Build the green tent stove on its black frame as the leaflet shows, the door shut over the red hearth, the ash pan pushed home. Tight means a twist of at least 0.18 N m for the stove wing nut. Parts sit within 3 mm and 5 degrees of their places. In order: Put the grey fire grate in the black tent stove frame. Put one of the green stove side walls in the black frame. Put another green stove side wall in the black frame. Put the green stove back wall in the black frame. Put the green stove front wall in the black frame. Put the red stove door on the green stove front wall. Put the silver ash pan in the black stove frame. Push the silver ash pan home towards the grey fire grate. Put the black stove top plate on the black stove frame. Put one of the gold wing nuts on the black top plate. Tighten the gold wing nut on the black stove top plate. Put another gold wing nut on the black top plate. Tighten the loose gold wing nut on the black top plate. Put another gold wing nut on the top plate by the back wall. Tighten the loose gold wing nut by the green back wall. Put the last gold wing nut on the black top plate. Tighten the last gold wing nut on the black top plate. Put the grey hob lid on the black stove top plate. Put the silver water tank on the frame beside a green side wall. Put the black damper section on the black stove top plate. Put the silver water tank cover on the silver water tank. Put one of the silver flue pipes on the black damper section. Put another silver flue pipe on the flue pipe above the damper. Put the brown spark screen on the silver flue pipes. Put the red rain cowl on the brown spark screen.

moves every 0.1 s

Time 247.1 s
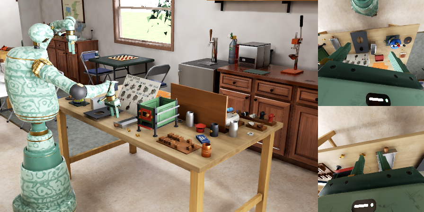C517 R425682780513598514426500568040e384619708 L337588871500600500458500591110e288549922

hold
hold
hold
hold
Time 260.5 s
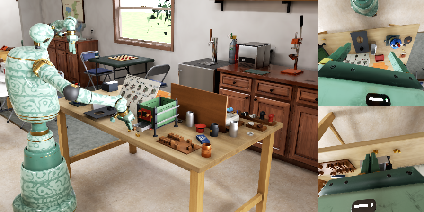C517 R454692746527591533424499565003e377617698 L338588871499600500458499591110e289549922

R507507509
R510502512
R513499516500500499500
R517499520
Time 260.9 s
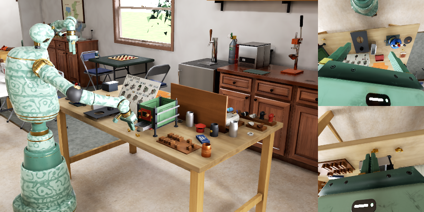C517 R458693751527591533424500564003e380621704 L338588871499600500458499591110e289549922

R519499523
R520499524
R520499524500500500500
R518499523
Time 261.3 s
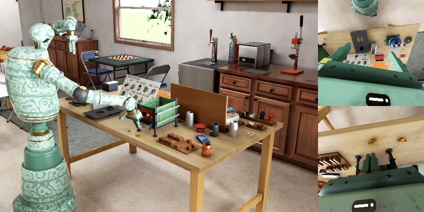C517 R466693761527591533423500564003e387624715 L338588871499600500458499591110e289549922

R514499518
R510500513
R507500508
R505500506
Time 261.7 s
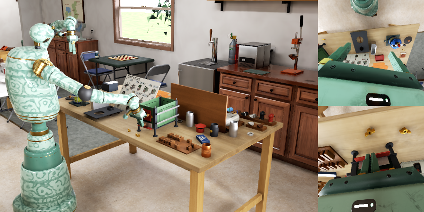C517 R471693767527591533423499564003e390625724 L338588871499600500458499591110e289549922

R503499503
R501499502
hold
hold
hold
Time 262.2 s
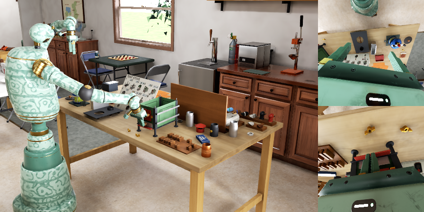C517 R472693768527591532423500564003e391625725 L338588871499600500458499591110e289549922

R496495497501500500540 L502503502500493500460
R492490493501500500540 L505506503500485500460
R486488492500498500540 L508511505500475500463
R481489498499496500532 L511515506500466500500
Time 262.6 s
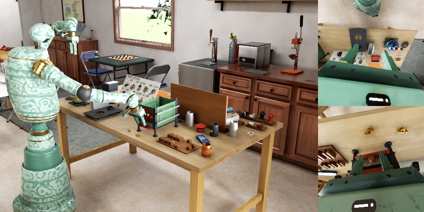C517 R469690766527590533423500564045e389624719 L340591872499600500440499580068e290550923

R473494512498491502500 L514518508500459500500
R467500526497487503500e499496494 L515519509500457500500
R461502537496484503500 L515519510500455500500
R455502542495481503500 L516519509500454499500
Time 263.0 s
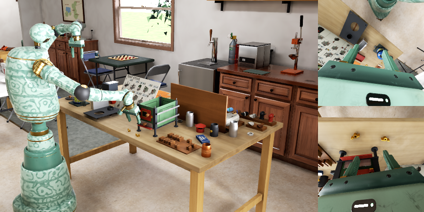C517 R456689775519593533413500550068e388622715 L347599876499600500405499530068e294554924

R452502544494480503500 L515519509500455499500
R452502544494480503500 L515520509500455500500e507508503
R453502545495479502500 L515520509500455500500
R453502545495479502500 L515519508500455499500
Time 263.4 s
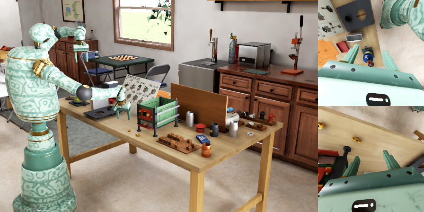C517 R436690793507595529403500523068e389624720 L354607879499600500406499465068e297558925

R452503544494480502500 L515520508500455499500
R453502544494480501500 L515520508500455500500
R454502543494480500500 L515520508500455500500
R454502542494480500500 L515520508500455499500
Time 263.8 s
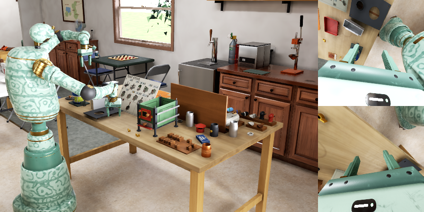C517 R416691812499598521400500493068e392627732 L360616883499600499448499415068e302564926

R454502543494480499500 L515520507500455499500
R455501543494481499500 L514520506500455500500
R454502543494480499500 L514521506500455500500
R456502543495480498500 L514521506501455500500
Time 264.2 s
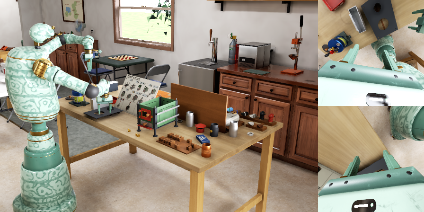C517 R397692830496599511406500465068e394629752 L367625886500600499512499401068e306570927

R456501543495481498500 L514520506501455500500
R456501542495481497500 L514521505500455500500
R459501539496482497500 L514522504500455499500
R464501535497484497500 L513523504500455499500e510513498
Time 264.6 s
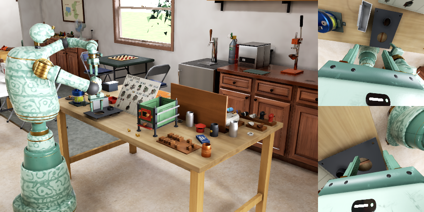C517 R378693848498600503420500440068e390630774 L373634888500600500570500429068e311577926

R474500525498488498500 L513521503500457500500e510513498
R482500516498492499500 L512520502500459500500
R492500508 L511518502500467500500
L510517502500475499500
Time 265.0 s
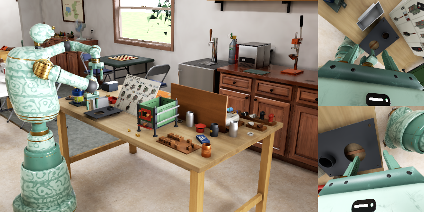C517 R370693856500600499428499430068e385630785 L378643889499600500598501479068e315583925

L513522501501482499500
L517531501501487500500
L522542501500494500500
L526551500
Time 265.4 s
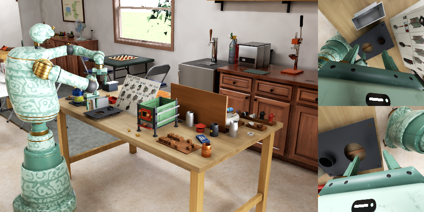C517 R370693856500600500428499431068e385630785 L386656890499600500600501499068e321591922

L527555497
L526554495
L523552494
L520545494
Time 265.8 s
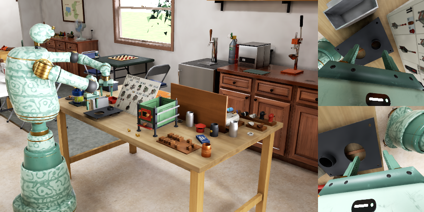C517 R370693856500600500428499431068e385630785 L397679888499600499600501499068e331605912

L515533495
L510521497
L505510499
L501503499
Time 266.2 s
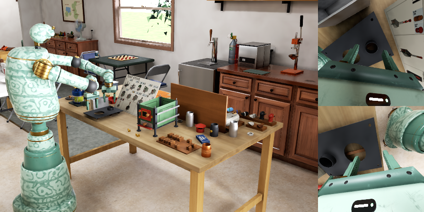C517 R370693856500600500428499431068e385630785 L401690886499600499600501499068e335612906

hold
hold
hold
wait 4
R499505499 L501502496501500500500
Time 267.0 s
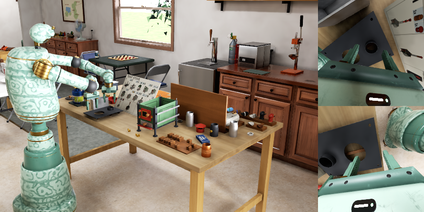C517 R370693856499600500428499431068e385630785 L401690886500600499600500499068e335612906

R498511499500499499500 L502507493
R498518498 L502515492
R498522498 L502521494
R498522499 L501523496
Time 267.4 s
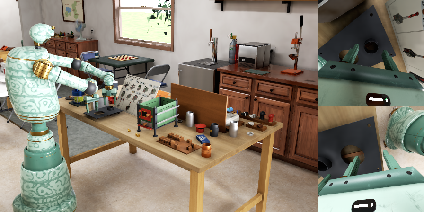C517 R370700856500600500429500430068e383634785 L402695883500600500600500499068e336615902

R499518499 L500521499
R499514499 L499517500
R500511499 L499512500
R500506500 L500505500
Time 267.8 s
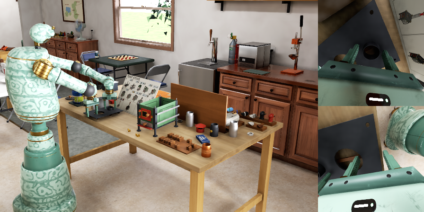C517 R370706856500600500429500430068e381637785 L402703883500600500600500499068e337620899

L500502500
hold
hold
R500500499500500500460 L499499500500500500460
